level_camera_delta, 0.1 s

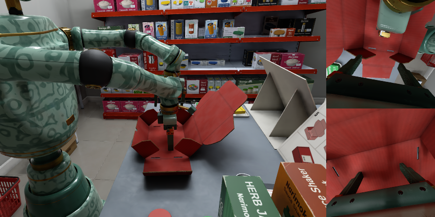R 14 436 666, 1 100 0, 0 0 -100, 104. L 13 347 800, -12 99 -2, -99 -12 5, 102. Base. Camera 1301, -1 41 91, 100 3 0

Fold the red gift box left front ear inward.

R501509499500500500501 L495504500500500502499 B500500500
